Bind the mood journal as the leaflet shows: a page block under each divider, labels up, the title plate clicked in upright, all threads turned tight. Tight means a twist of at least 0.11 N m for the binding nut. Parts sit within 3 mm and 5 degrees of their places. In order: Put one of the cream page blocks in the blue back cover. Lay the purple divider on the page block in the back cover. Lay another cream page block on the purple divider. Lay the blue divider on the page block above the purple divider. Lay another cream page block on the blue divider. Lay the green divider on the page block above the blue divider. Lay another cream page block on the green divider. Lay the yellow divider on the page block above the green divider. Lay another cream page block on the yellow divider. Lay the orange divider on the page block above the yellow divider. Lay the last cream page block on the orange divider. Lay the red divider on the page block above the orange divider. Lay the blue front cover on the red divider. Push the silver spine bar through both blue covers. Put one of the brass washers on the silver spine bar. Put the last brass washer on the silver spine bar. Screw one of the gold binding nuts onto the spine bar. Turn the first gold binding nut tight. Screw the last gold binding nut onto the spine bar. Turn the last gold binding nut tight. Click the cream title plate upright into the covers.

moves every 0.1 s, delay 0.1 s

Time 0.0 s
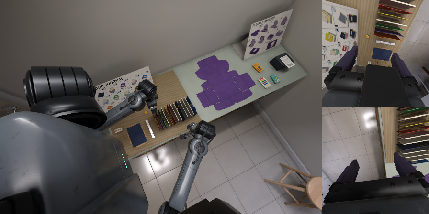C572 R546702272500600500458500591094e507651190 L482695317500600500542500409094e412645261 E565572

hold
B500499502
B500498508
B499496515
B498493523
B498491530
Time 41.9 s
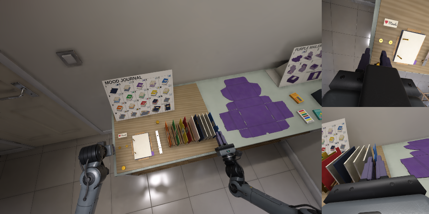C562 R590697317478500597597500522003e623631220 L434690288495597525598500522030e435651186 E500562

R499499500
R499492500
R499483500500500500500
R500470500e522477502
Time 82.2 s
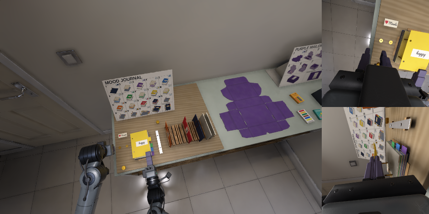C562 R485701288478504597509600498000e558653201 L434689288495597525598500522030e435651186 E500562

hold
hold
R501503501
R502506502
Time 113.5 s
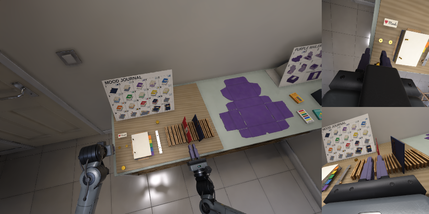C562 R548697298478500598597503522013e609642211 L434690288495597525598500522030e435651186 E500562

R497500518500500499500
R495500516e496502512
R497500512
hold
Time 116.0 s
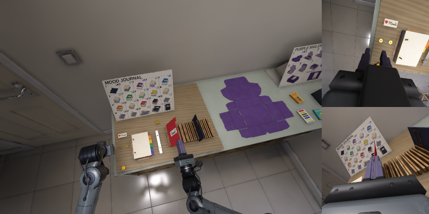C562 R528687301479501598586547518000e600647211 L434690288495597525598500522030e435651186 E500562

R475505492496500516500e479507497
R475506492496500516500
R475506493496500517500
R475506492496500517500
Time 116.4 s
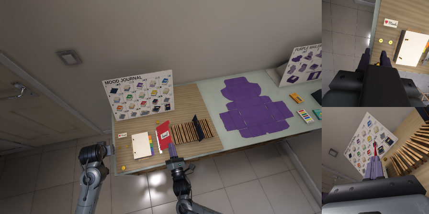C562 R516690297479502598571568515000e591651209 L434690288495597525598500522030e435651186 E500562

R475505492496501516500
R475505492495501516500
R474505492495500517500
R475506492496500517500
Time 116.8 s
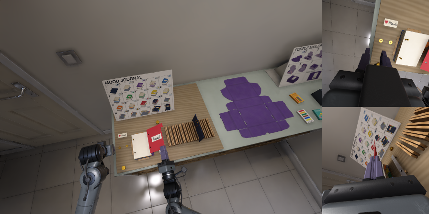C562 R505692294479503598551585509000e580653205 L434690288495597525598500522030e435651186 E500562

R475506492496500516500
R474505492496500516500
R475506493496500517500
R477510493496500515500
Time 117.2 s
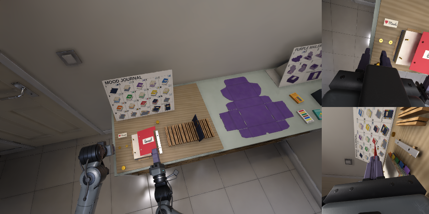C562 R492695290478503597525597502000e566654201 L434690288495597525598500522030e435651186 E500562

R481512494497500512500
R489515496498500507500
R497516499
R500510500
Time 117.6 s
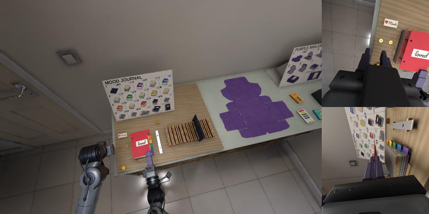C562 R485700288478504597510600498000e558653199 L434690288495597525598500522030e435651186 E500562

R501503500500500500500
R500500500
hold
hold
R501502501
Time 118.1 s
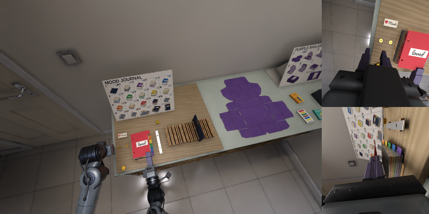C562 R486703288478504597510600498000e556653200 L434690288495597525598500522030e435651186 E500562

R501505502
R501507502
R500507500
R500505499
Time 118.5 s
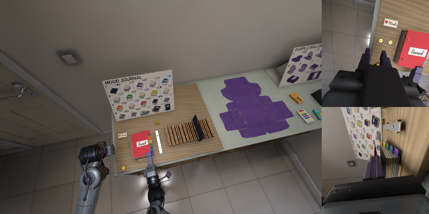C562 R486705288477504597510600498000e554653200 L434690288495597525598500522030e435651186 E500562

hold
hold
hold
R500500500500500500513
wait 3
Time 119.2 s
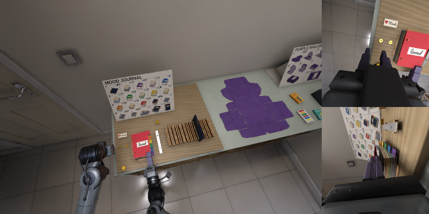C562 R486706288478504597510600498000e554653200 L434690288495597525598500522030e435651186 E500562

hold
hold
hold
hold
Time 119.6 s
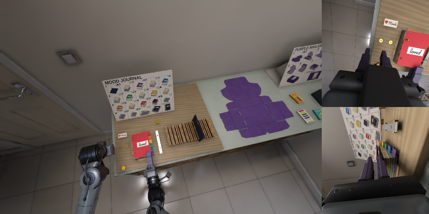C562 R486706288478504597510600498013e554653200 L434690288495597525598500522030e435651186 E500562

R501500496
R503500490
R508498485501500499500
R515495484502500497500
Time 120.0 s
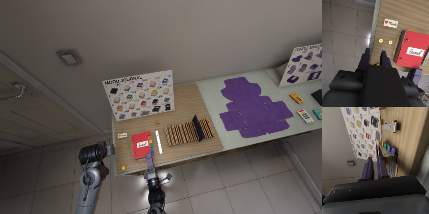C562 R487706285478504597510600498013e554653199 L434690288495597525598500522030e435651186 E500562

R525494490504500493500
R533493500505500487500
R535493507506500484500
R534495509505500483500e533501510
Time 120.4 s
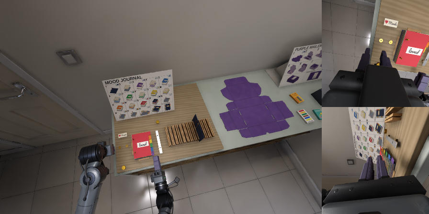C562 R501703283478501598527596506013e569653197 L434690288495597525598500522030e435651186 E500562

R532497508504500483500
R532496508504500483500
R532496507504500483500
R532497508504500484500
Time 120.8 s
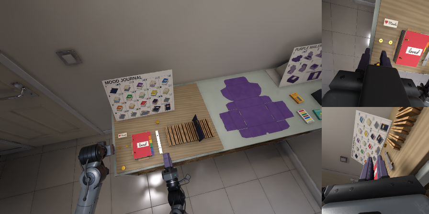C562 R513701286478501598549587510013e580652200 L434689288495597525598500522030e435651186 E500562

R532497509504500484500
R531496508504500483500
R532497508504500483500
R532497508504500483500
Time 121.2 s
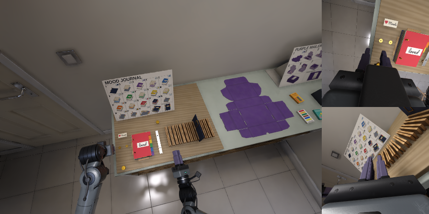C562 R527700290478501598569571515013e592650203 L434690288495597525598500522030e435651186 E500562

R532496508504500483500
R531497508504500483500
R531497508504500483500
R532497508504500483500
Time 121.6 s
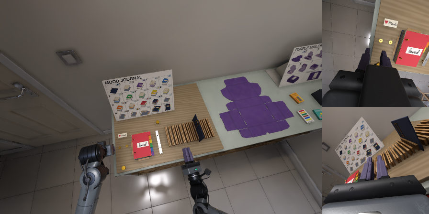C562 R543698294478500598587546520013e606644207 L434690288495597525598500522030e435651186 E500562

R532497508504500483500
R532496508504500483500e520488509
R532496508504500483500e519488509
R532497508504500484500e517488507
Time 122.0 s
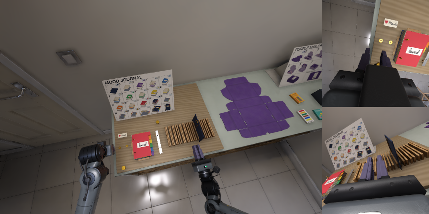C562 R556697297478500597595523522013e613640209 L434690288495597525598500522030e435651186 E500562

R528497510503500485500
R521497514503501487500
R512498517502501492500
R503500518501500497500
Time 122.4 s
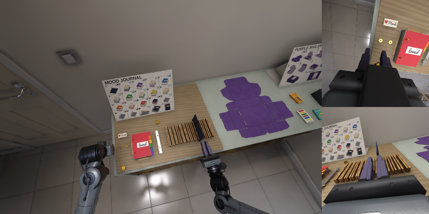C562 R567695303478500598598502522013e619636213 L434690288495597525598500522030e435651186 E500562

R498500518
R496500516
R497500511
R499500505
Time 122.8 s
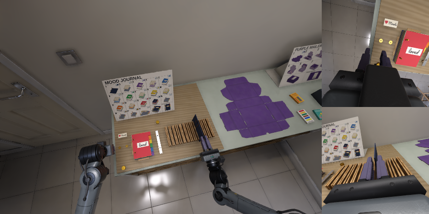C562 R566695310478499598598500522013e618637216 L434690288495597525598500522030e435651186 E500562

hold
hold
R500500500500500500487
hold
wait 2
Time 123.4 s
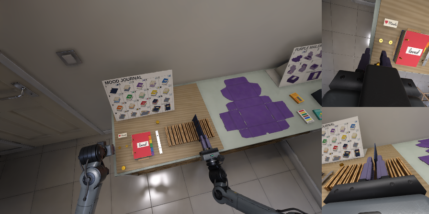C562 R566695311478500598598500522013e617637217 L434690288495597525598500522030e435651186 E500562

hold
hold
R499496500
R499489500
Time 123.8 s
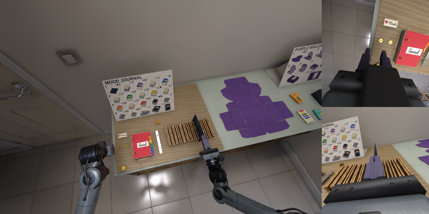C562 R566695311478500598598500522002e617637217 L434690288495597525598500522030e435651186 E500562

R498478499499500501500
R494468498499500503500
R485472496499499508500
R475488493498500513500
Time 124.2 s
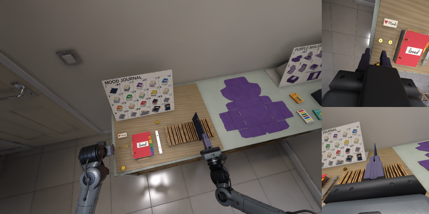C562 R564684310478501598598503522002e623632216 L434690288495597525598500522030e435651186 E500562

R469501491497500516500
R467505491496500517500
R468505491496500517500
R468506491496501517500
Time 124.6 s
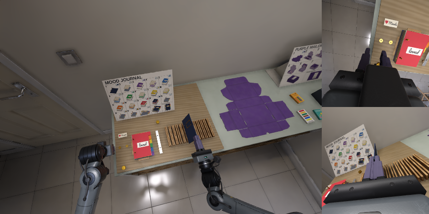C562 R551684306478501598594528521002e618636214 L434690288495597525598500522030e435651186 E500562

R468506491496501517500e478515497
R467506491496500517500
R468506491496500516500
R468506490496500516500
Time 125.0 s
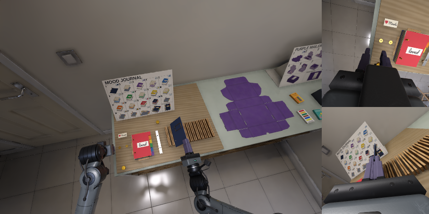C562 R536687302479501598583553517002e608643212 L434689288495597525598500522030e435651186 E500562

R468506490496500517500
R468505491496500517500
R468506491496500517500
R468506491496500517500
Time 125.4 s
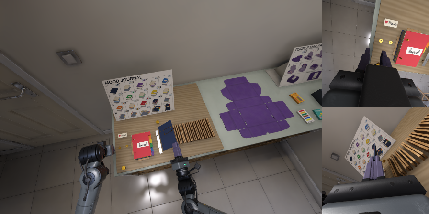C562 R522690298478502598567573513002e597648209 L434689288495597525598500522030e435651186 E500562

R467506491496500516500
R467506491495500516500
R468506491495501517500
R468506491496501517500
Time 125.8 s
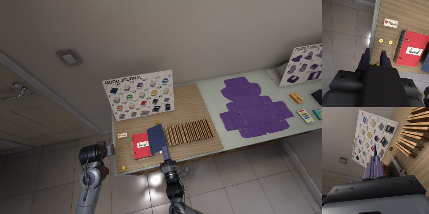C562 R507692294478503598546589507002e584652205 L434689288495597525598500522030e435651186 E500562

R468506490496500517500
R468505491496500517500e470502496
R470507491496500516500
R472511492497500514500
